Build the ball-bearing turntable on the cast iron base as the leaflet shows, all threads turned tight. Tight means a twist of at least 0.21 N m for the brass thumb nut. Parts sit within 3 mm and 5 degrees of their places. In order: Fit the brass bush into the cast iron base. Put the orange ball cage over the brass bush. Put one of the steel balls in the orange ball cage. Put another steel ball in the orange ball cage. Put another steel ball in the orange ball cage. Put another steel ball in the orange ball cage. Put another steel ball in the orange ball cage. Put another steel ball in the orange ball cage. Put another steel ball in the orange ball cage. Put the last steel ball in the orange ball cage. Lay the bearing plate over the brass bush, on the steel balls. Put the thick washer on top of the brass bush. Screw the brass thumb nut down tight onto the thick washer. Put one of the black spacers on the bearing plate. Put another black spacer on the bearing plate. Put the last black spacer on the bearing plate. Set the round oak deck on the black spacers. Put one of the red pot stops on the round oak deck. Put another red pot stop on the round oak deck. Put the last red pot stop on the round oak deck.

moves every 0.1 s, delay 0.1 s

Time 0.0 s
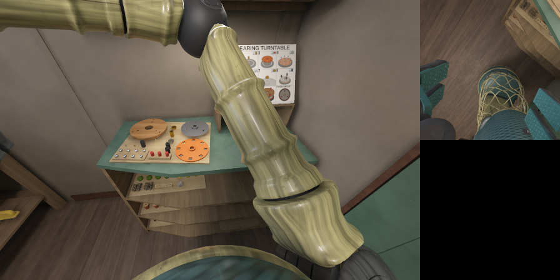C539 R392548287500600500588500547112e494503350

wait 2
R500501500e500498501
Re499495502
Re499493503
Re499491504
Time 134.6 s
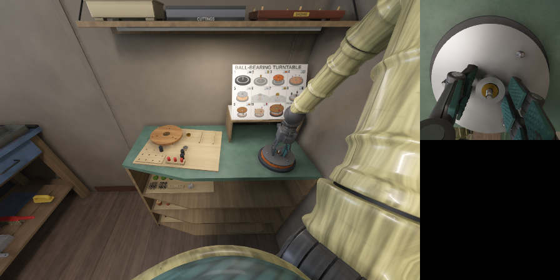C539 R594638394500600500598500478048e590479330

R500484500
R499478499
R498475499
R495477500
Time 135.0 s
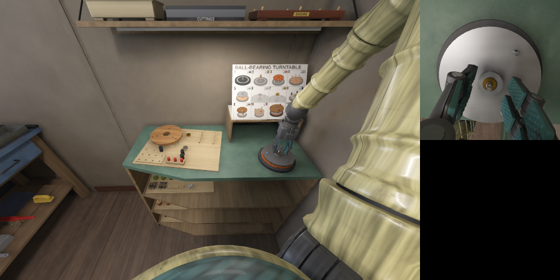C539 R594631394500600500598500478048e589476326

R490482502
R480487503499499500500
R470491505
R459495506500499500500e480496505
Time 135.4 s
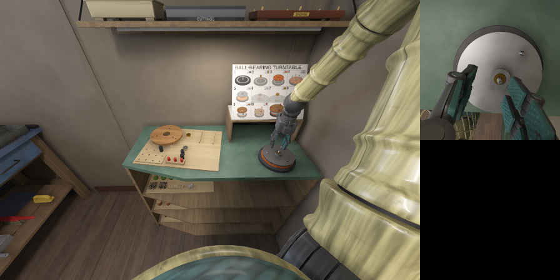C539 R588624395500600500598500479048e585472321

R451498507500499500497e476498508
R447500507500499501500e470499511
R446502508500499501500e468500513
R446503508e469501513
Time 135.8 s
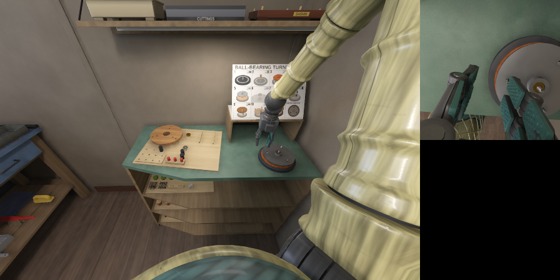C539 R566623398500600500598500480045e574470325

R446503508500499501500e469502512
R446503508500498501500e468503512
R446503508501498500497e469504511
R446503509e469505510
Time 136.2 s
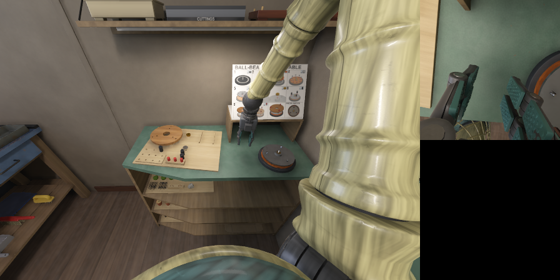C539 R543625402500600500598499483045e558471330

R446503508500499501500e468506510
R446503508
R446503509500499501500
R446503508500499501500
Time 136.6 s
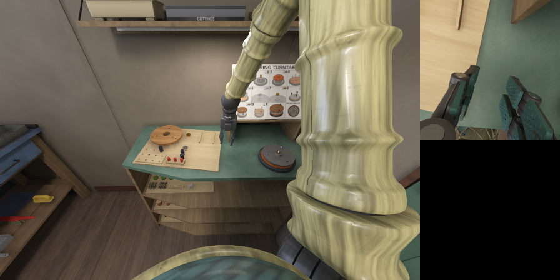C539 R519627405501600500599499484042e542474334

R446503508501498501500
R446503509
R446503508500499501500
R446504508500499501500
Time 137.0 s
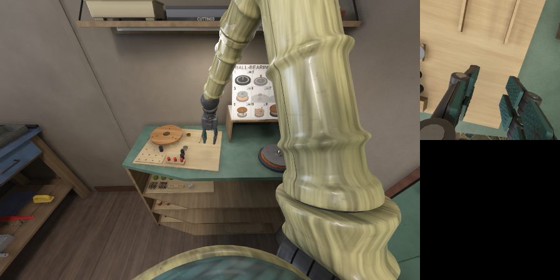C539 R496628409500600500599500486042e527478337

R447504509
R451504508500499500500
R456505507
R464507506501499501500
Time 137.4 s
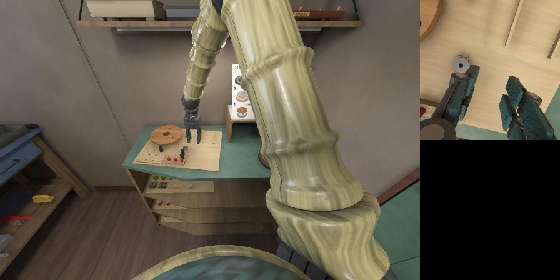C539 R473630412501600500599499488042e512483339

R473508504
R483509503
R489509501
R495506501
